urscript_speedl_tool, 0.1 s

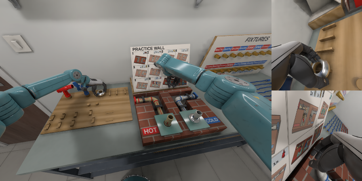R 251 410 491, 3 100 -1, 96 -2 28, 11, tips 16 34 124, 24 60 125, 7 60 125. L -262 471 486, 1 100 0, -65 0 -76, 52, tips 15 -12 124, 24 -79 126, 6 -79 126. Base. Head 0 43. Camera 508, 0 68 73, 100 0 0

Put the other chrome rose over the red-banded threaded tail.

speedl(in_tool([0.000, 0.000, 0.000, 0.00, 0.00, 0.00]), a=5) # right
rq_move(225) # right
set_thumb([0.000, 0.000, 0.000]) # right
set_index([0.000, 0.000, 0.000]) # right
set_middle([0.000, 0.000, 0.000]) # right
speedl(in_tool([0.000, 0.000, 0.000, 0.00, 0.00, 0.00]), a=5) # left
rq_move(126) # left
set_thumb([0.000, 0.000, 0.000]) # left
set_index([0.000, 0.000, 0.000]) # left
set_middle([0.000, 0.000, 0.000]) # left
set_base([0.000, 0.000, 0.00])
set_head([0.00, 0.00])
